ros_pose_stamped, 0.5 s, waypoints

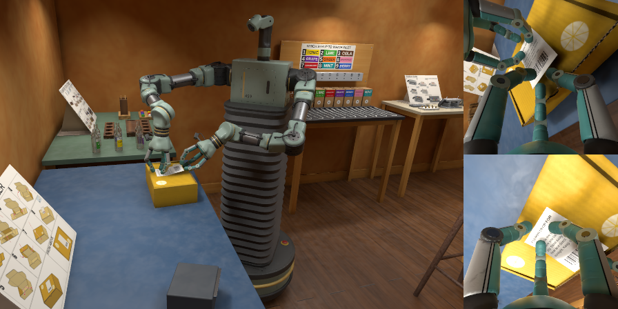R 536 -302 101, 6 -7 -100, -62 78 -10, 29, tips 0 -23 147, 19 11 146, -19 11 146. L 471 -212 111, 51 -65 -57, -86 -31 -41, 18, tips 0 18 147, 14 -8 147, -14 -9 147. Base. Camera 1680 352 660, -90 -27 -35, -30 95 5
right_pose: {position: {x: 0.5357, y: -0.3018, z: 0.1007}, orientation: {x: -0.327, y: 0.944, z: -0.045, w: 0.018}}
right_gripper: {position: 0.0288}
right_thumb: {thumb_x: 0.0000, thumb_y: -0.0229, thumb_z: 0.1468}
right_index: {index_x: 0.0187, index_y: 0.0112, index_z: 0.1464}
right_middle: {middle_x: -0.0194, middle_y: 0.0112, middle_z: 0.1464}
left_pose: {position: {x: 0.4711, y: -0.2116, z: 0.1107}, orientation: {x: 0.669, y: -0.582, z: 0.454, w: 0.087}}
left_gripper: {position: 0.0178}
left_thumb: {thumb_x: 0.0000, thumb_y: 0.0177, thumb_z: 0.1471}
left_index: {index_x: 0.0140, index_y: -0.0078, index_z: 0.1466}
left_middle: {middle_x: -0.0144, middle_y: -0.0088, middle_z: 0.1466}
base: {forward: 0.0000, left: 0.0000, turn_left: 0.000}

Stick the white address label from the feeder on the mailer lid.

right_pose: {position: {x: 0.5355, y: -0.3035, z: 0.0950}, orientation: {x: -0.319, y: 0.946, z: -0.048, w: 0.018}}
right_gripper: {position: 0.0332}
right_thumb: {thumb_x: 0.0000, thumb_y: -0.0228, thumb_z: 0.1468}
right_index: {index_x: 0.0208, index_y: 0.0125, index_z: 0.1484}
right_middle: {middle_x: -0.0220, middle_y: 0.0126, middle_z: 0.1479}
left_pose: {position: {x: 0.4698, y: -0.2088, z: 0.1099}, orientation: {x: 0.670, y: -0.582, z: 0.453, w: 0.087}}
left_gripper: {position: 0.0175}
left_thumb: {thumb_x: 0.0000, thumb_y: 0.0161, thumb_z: 0.1468}
left_index: {index_x: 0.0140, index_y: -0.0086, index_z: 0.1469}
left_middle: {middle_x: -0.0144, middle_y: -0.0089, middle_z: 0.1470}
base: {forward: 0.0000, left: -0.0001, turn_left: 0.000}
